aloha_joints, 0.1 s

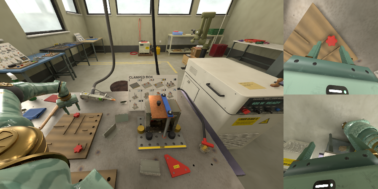R joints 49 120 -53 129 -101 84 -74, 267 -480 252, -1 0 -100, -91 42 1, 110. L joints 83 89 -109 55 -90 74 11, 281 741 88, -1 0 -100, 94 -33 -1, 60. Torso joints 310. Base. Head 33 37. Camera 150 48 610, 67 44 -60, 55 -84 0
[1.451, 1.554, -1.910, 0.954, -1.565, 1.288, 0.188, 0.54, 0.849, 2.088, -0.920, 2.256, -1.765, 1.461, -1.295, 1.00, 0.310, 0.000, 0.000, 0.000, 0.580, 0.646]

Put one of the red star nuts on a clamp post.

[1.412, 1.521, -1.930, 0.918, -1.497, 1.243, 0.086, 0.54, 0.848, 2.086, -0.918, 2.256, -1.766, 1.463, -1.294, 1.00, 0.310, 0.000, 0.000, 0.000, 0.580, 0.646]
